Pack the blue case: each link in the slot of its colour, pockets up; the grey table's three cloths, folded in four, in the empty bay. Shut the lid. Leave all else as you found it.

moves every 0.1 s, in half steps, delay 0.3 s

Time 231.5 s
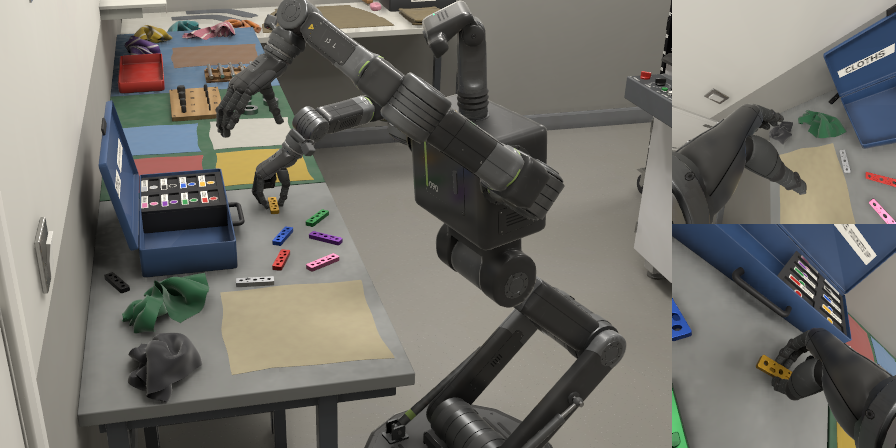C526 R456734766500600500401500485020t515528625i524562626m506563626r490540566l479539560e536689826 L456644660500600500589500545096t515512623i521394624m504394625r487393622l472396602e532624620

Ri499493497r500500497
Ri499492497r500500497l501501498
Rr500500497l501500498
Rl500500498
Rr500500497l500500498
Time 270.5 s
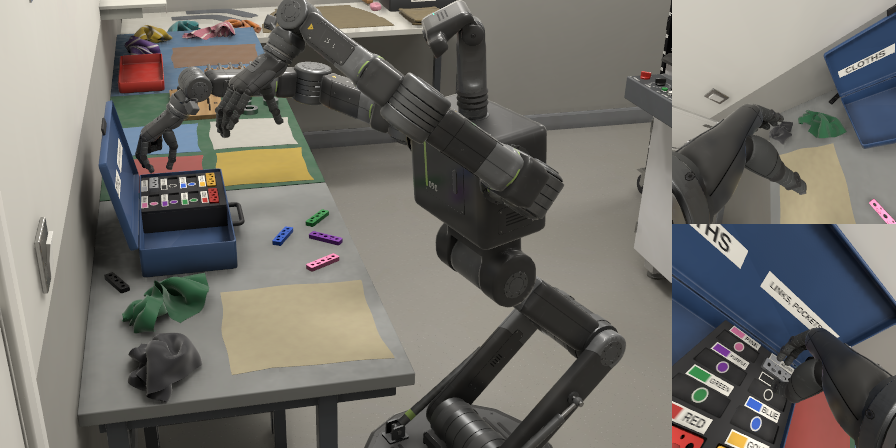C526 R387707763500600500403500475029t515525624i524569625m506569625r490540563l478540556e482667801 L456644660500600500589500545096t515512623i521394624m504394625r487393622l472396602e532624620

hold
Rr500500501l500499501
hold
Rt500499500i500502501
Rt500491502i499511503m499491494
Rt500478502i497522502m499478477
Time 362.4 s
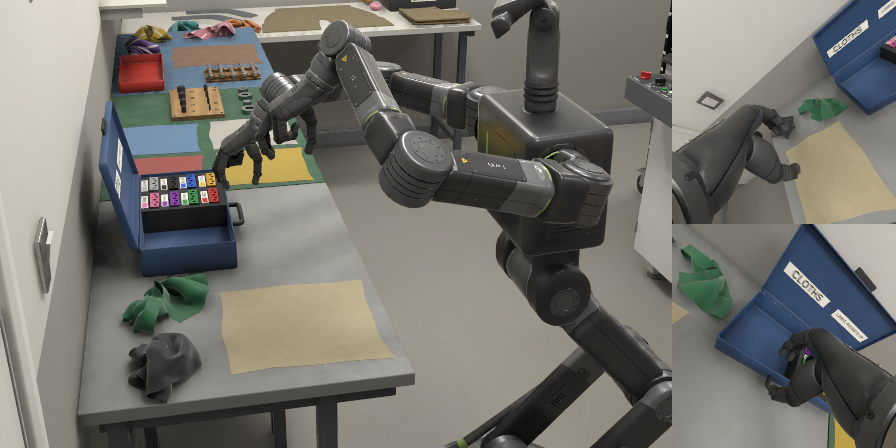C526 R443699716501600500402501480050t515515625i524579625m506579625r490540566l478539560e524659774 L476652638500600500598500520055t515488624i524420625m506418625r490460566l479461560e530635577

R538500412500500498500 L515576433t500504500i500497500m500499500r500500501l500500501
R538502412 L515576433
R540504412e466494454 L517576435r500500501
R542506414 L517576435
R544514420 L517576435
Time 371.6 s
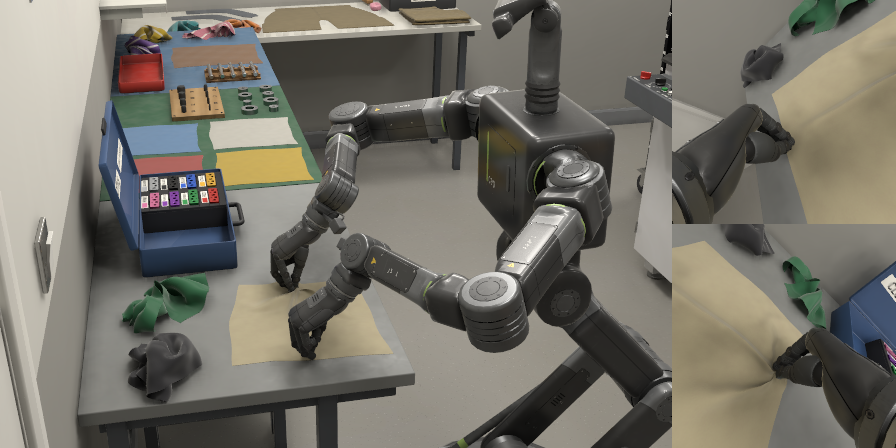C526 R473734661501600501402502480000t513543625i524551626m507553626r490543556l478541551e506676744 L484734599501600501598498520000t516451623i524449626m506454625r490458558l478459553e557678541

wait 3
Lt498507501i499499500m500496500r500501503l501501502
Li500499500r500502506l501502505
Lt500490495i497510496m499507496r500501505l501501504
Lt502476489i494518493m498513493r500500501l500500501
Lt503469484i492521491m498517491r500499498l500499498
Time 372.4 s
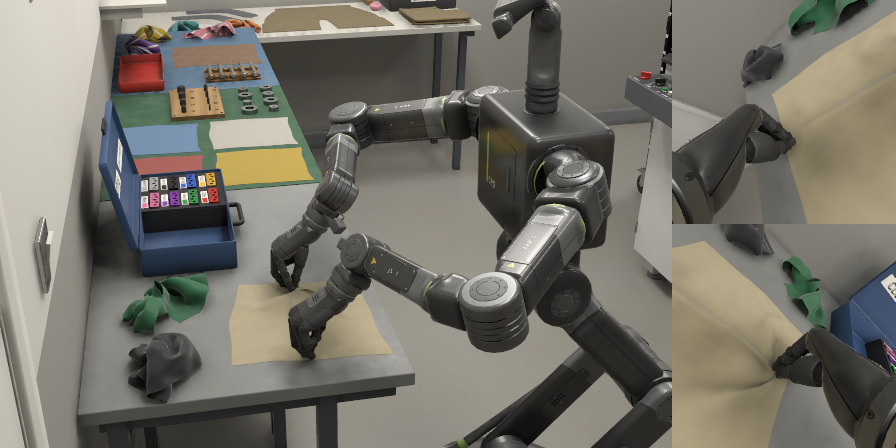C526 R473734661501600501402502480000t513543625i524551626m507553626r490543556l478541551e506676744 L484734599501600501598498520000t516451623i525448626m506453625r490458557l478459552e557678541

hold
L500496504t502475487i495515494m498511493r500500499
L500492506t500498497i499499499m500493499r500500502l501501502
L500488508500500498500t499521501i501481501m501473502r500503504l500501503
L500488508t498535502i502473501m501464504r500502504e492488502
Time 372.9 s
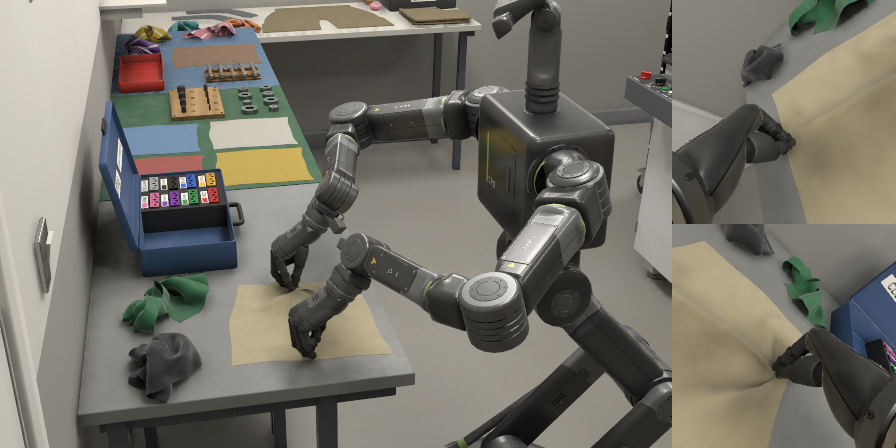C526 R473734661501600501402502480000t513543625i524551626m507553626r490543556l478541551e506676744 L484734599501600500598498520000t516451623i525450625m506456624r490458559l478459553e557678541

Re498494500 L500490508t498535502m500470503r500502504
L500490508t499521500i499485499r500500502l500500502
L500492510r500500502
L499494512i498498498m500499499
L500496510r500499502l501500501
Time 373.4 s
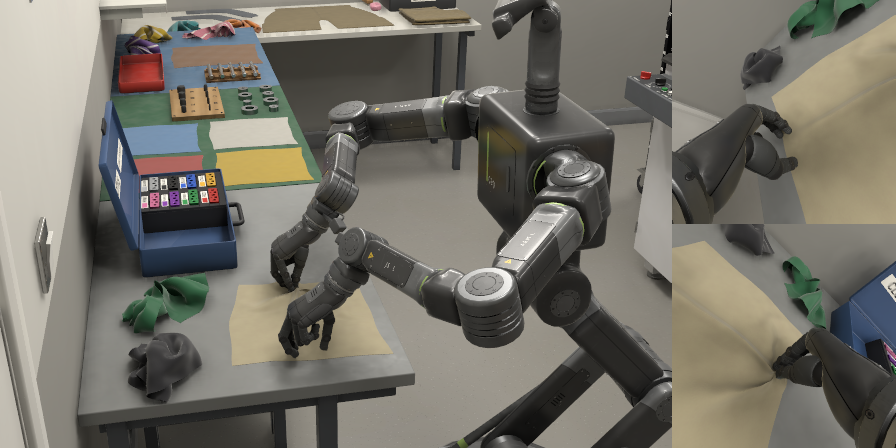C526 R473734661501600501402502480000t513543625i524551626m507553626r490543556l478541551e506676744 L484733601502600501598498520044t515482625i526424627m506422626r490461564l478460556e555677542

L500498508l501500501
L500500506t500499500
L502500504
Ll500501501
hold
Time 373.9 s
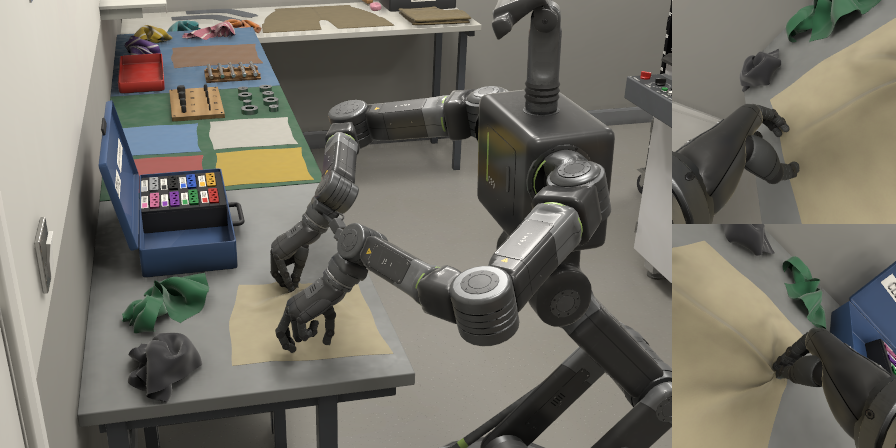C526 R473734661501600501402502480000t513543625i524551626m507553626r490543556l478541551e506675744 L483732603502600501598498520051t515486624i524421625m506420625r490460566l479460559e554677543

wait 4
L502504500
L502512500
L502516500
L500512502
L500506502
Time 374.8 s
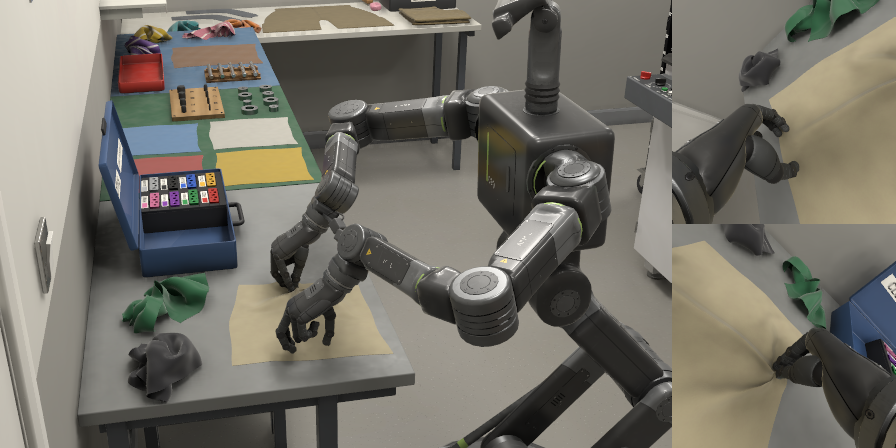C526 R473734661501600501402502480000t513543625i524551626m507553626r490543556l478541551e506675744 L484733603502600501598497520050t515486624i524421625m506420625r490460566l478461560e553677543

hold
hold
Lt500495500i500505500m500504500
hold
hold
Lt500496500i500504500m500504500
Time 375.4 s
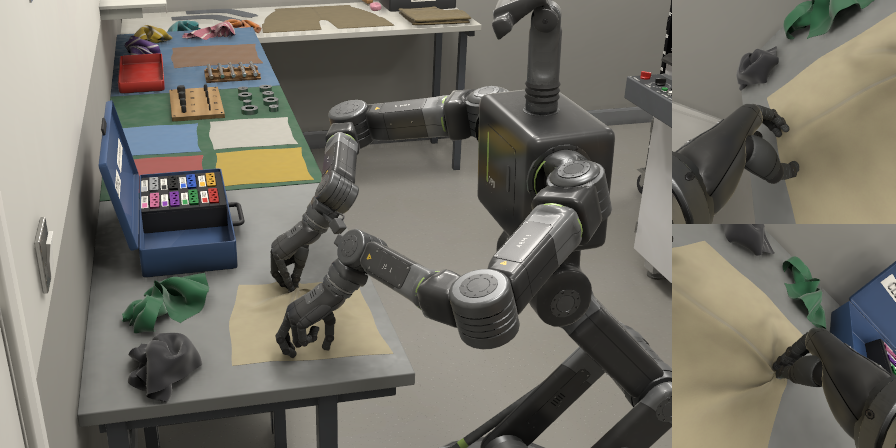C526 R473734661501600501402502480000t513543625i524551626m507553626r490543556l478541551e506675744 L483735603502600500598498520049t515485624i524421625m506421625r490460566l478461560e554678544

Li500504500m500504500
Lt500497500
Lt500496500i500504500m500504500
hold
Lt500496500i500503500m500504500
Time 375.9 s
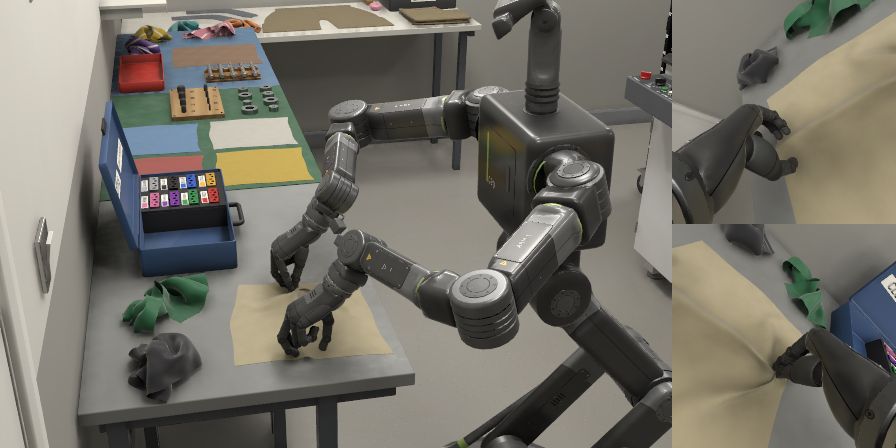C526 R473734661501600501402502480000t513543625i524551626m507553626r490543556l478541551e506675744 L483735603502600501598498520036t515479624i524427625m506428625r490460566l478461560e554678544

Lt500496500i500503500m500504500
Li500503501m500504501
Lt500496500i500503501m500504501
Lt500496500i500504500m500504500
Lt500496500i500506500m500505500
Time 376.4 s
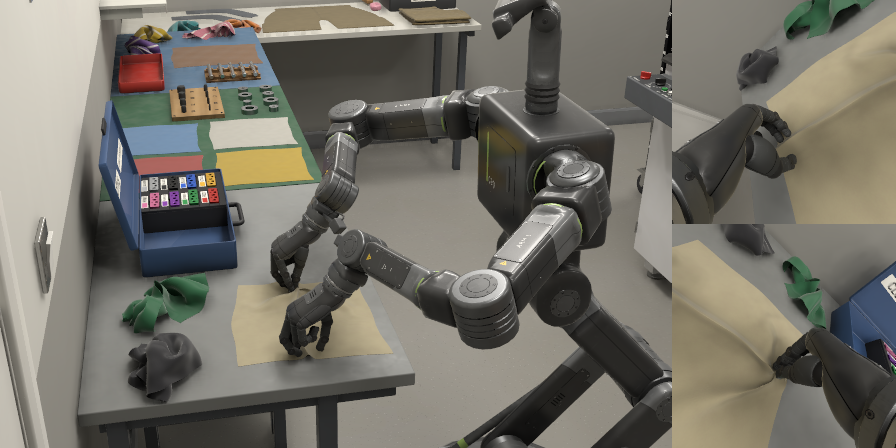C526 R473734661501600501402502480000t513543625i524551626m507553626r490543556l478541551e506675744 L483735603502600501598498520026t515474624i524432625m506433625r490460566l478461560e554678544

Lt500496500i500506500m500505500
Lt500496500i500505500m500505500
Lt500496500i500505500m500505500
Lt500496500i500505500m500505500
Lt500496500i500505500m500505500
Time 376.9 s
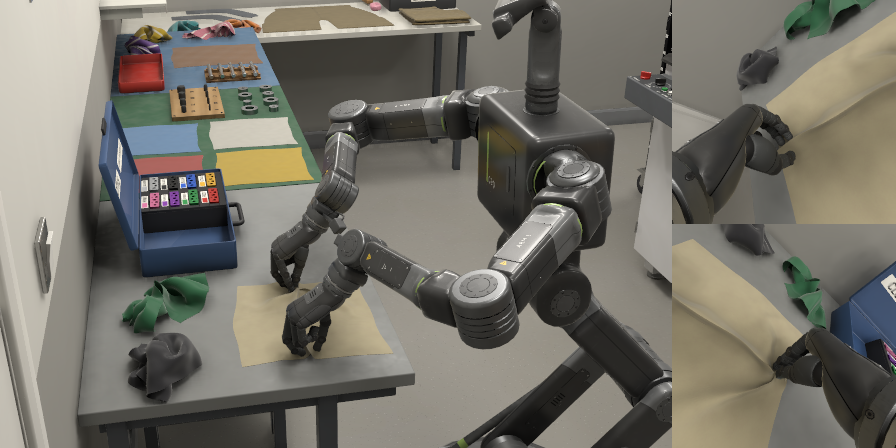C526 R473734661501600501402502480000t513543625i524551626m507553626r490543556l478541551e506675744 L483735603502600501598498520014t515468624i524439625m506440625r490460566l478461560e554678544

Lt500496500i500505500m500505500
Lt500496500i500505500m500505500
Lt500495500i500505500m500505500
Lt500494500i500506499m500505500
Lt500496499i499504499m500501499
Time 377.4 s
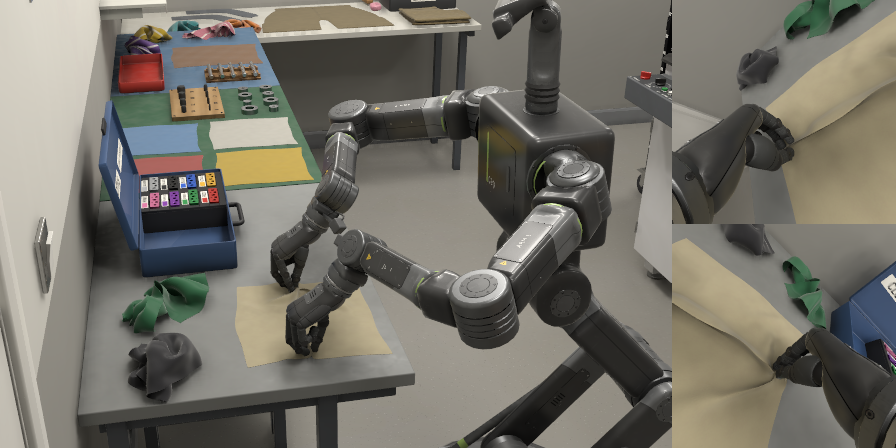C526 R473734661501600501402502480000t513543625i524551626m507553626r490543556l478541551e506675744 L483735603502600501598498520001t515463625i524446626m506447625r490460566l478461560e554678544

L504504502t501482494i497509497m499508496r500500498l501500499
Lt503469487i495515494m498514492r500500497l501500497
Lt505460480i494519491m498519489
Lr500500497l501500497
Lt504459479i493518491r500500497l501499497
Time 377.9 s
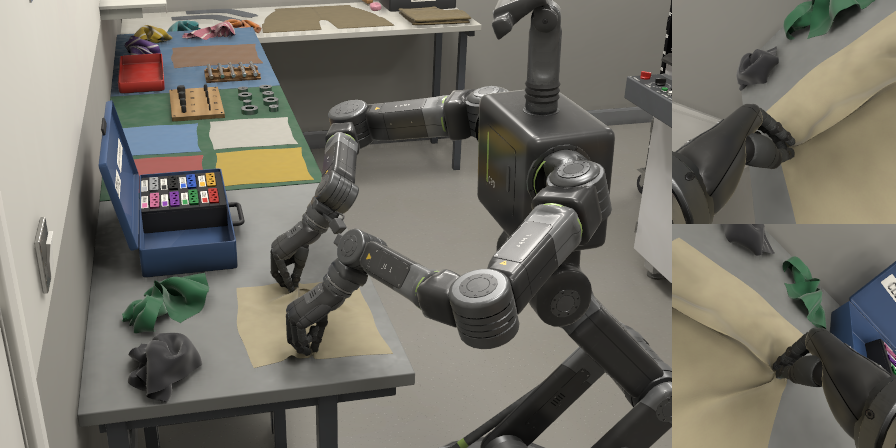C526 R473734661501600501402502480000t513543625i524551626m507553626r490543556l478541551e506675744 L483735603502600501598498520000t515463626i524449626m506450626r490460566l479461559e554678544

Lm497519489
Lr500500497l500500498
Ll500500498
Lr500499497l500500498
R500498500500500500500 L500498500i494519491r500499497l500499498
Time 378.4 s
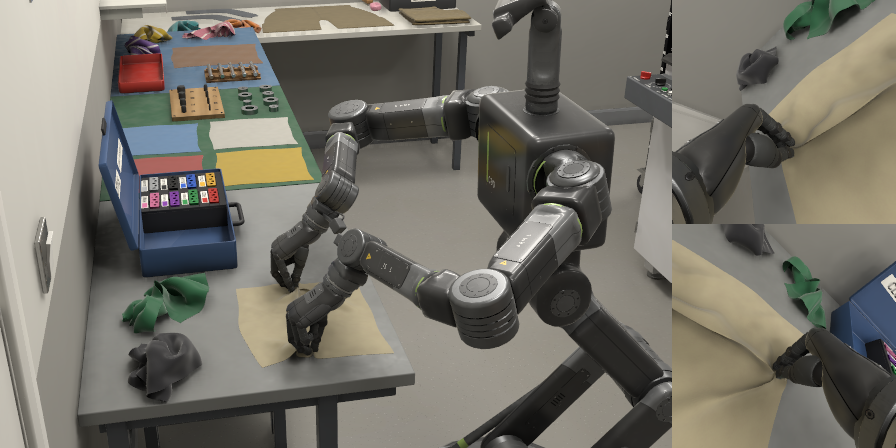C526 R473734661501600501402502480000t513543625i524551626m507553626r490543556l478541551e506675744 L483735603502600501598498520000t515463626i524450626m507451626r490460561l479460555e553678544

hold
Lr500499498l500499499
Lm497518488l500499499
Lt505458479
Lr499499499
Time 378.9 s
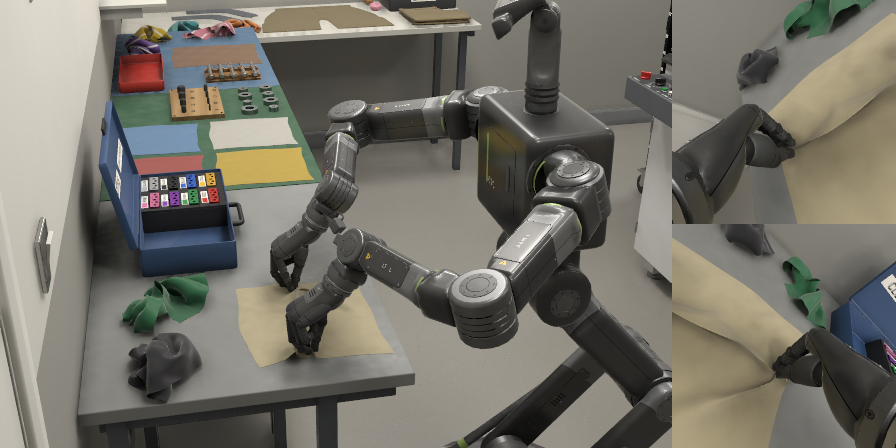C526 R473734661502600501402502480000t513543625i524551626m507553626r490543556l478541551e506675744 L483734603502600501598497520000t515464626i525451625m507451626r490459557l479460552e553678544

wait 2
Lr500499500
R502494502 L502494500500500502500
R502488502 L502488500
R502480502500500502500 L502480500
R502474502 L502474500500500502500
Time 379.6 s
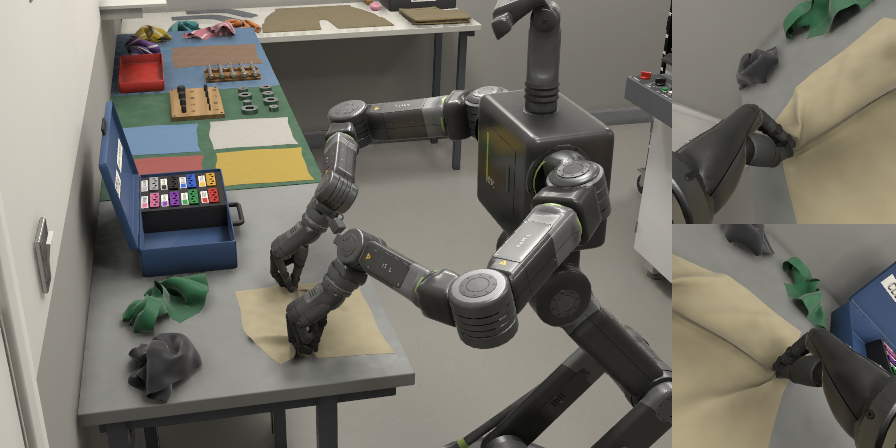C526 R473734661501600501402502480000t513543625i524551626m507553626r490543556l478541551e506675744 L483735603503600501598497520000t514462625i524453625m507452626r490458556l478459551e553678544

R502470502 L502470500
R500470500498500502500 L504470502498500502500
R500472500 L504472502498500502500
R500474502 L502476502
R502482502 L502484500
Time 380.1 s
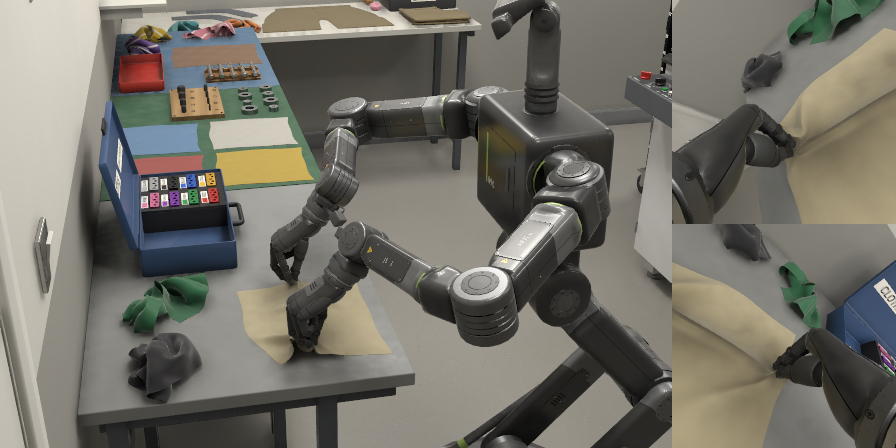C526 R473729661501600501402501480000t513543625i524551626m507553626r490543556l478541551e506673745 L483730603501600501598499520000t514462625i524453625m507452626r490457556l478459551e554676543

L502492500
hold
hold
hold
R502488500 L502488500
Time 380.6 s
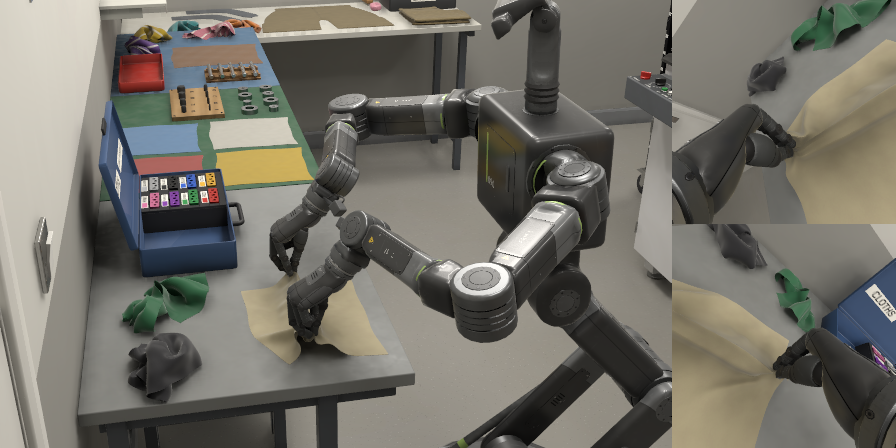C526 R473725661500600500402500480000t513543625i524551626m507553626r490543556l478541551e506671746 L484725603500600500598500520000t514462625i524453625m507452626r490457556l478459551e553675543

R502474502 L502474500
R502460502 L502460498
R500452504e498472504 L502452498
R500446504e498468504 L502444498
R500444504e498468502 L502444498
R502446504 L502446498
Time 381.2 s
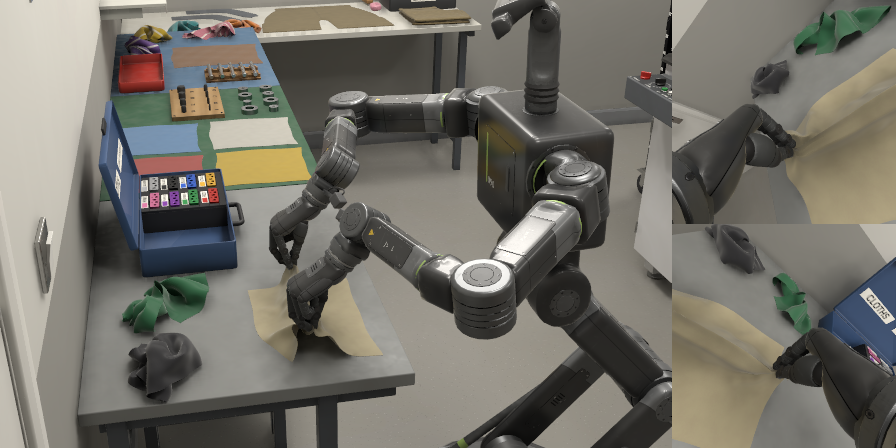C526 R473719661500600500402500480000t513543625i524551626m507553626r490543556l478541551e506669746 L484720603500600500598500520000t514462625i524453625m507452626r490457556l478459551e553673543

R502448504 L502448496e500470494
R502448504 L502446496
R502446506 L502446496
R500448506 L502446496
R500452506 L502450496
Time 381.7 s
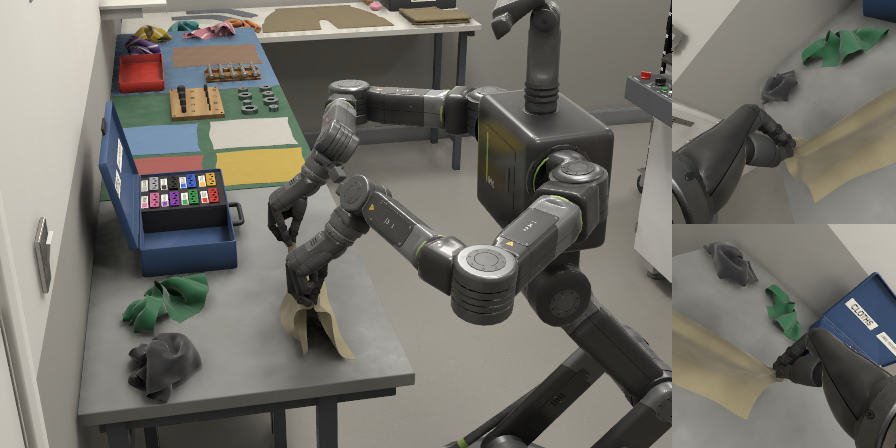C526 R473706662500600500402500480000t513543625i524551626m507553626r490543556l478541551e505662746 L484707603500600500598500520000t514462625i524453625m507452626r490457556l478459551e553666542

R500464504 L502460496
R500474504 L502472496
R500486504
L502494498
hold
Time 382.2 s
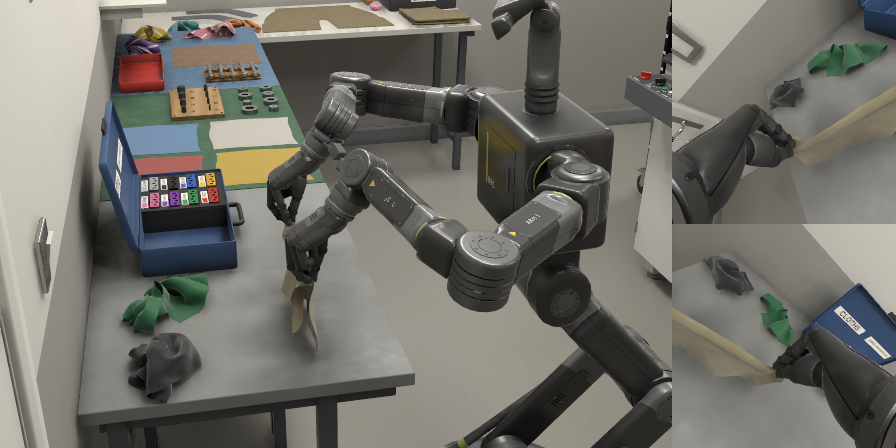C526 R472695662500600500402500480000t513543625i524551626m507553626r490543556l478541551e505657746 L484695602500600500598500520000t514462625i524453625m507452626r490457556l478459551e552661542

hold
hold
hold
hold
hold
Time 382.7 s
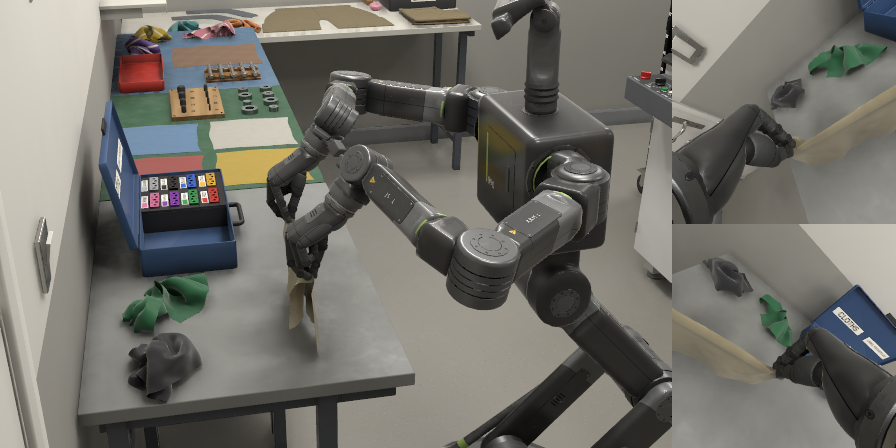C526 R472694662500600500402500480000t513543625i524551626m507553626r490543556l478541551e505656746 L484694602500600500598500520000t514462625i524453625m507452626r490457556l478459551e552660542

hold
hold
hold
hold
hold
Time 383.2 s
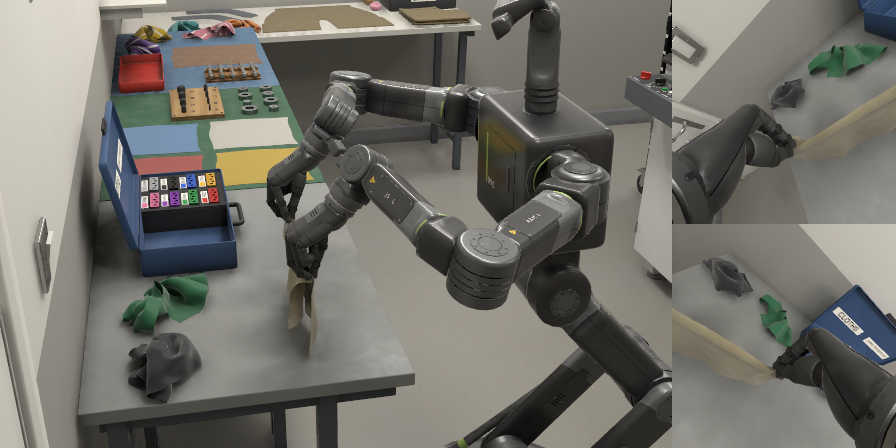C526 R472694662500600500402500480000t513543625i524551626m507553626r490543556l478541551e505656746 L484694602500600500598500520000t514462625i524453625m507452626r490457556l478459551e552660542

hold
hold
hold
hold
R492500502 L492500496
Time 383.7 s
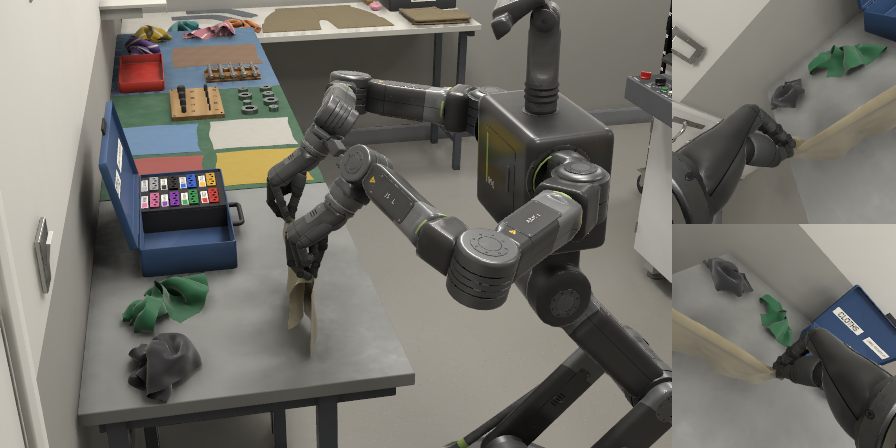C526 R472694662500600500402500480000t513543625i524551626m507553626r490543556l478541551e505656746 L484694602500600500598500520000t514462625i524453625m507452626r490457556l478459551e552660542

R480498499 L480498495
R468498497 L468498493
R458498494e495494486 L460496492
R454498492 L454496492500500502500
R452496492 L454496492
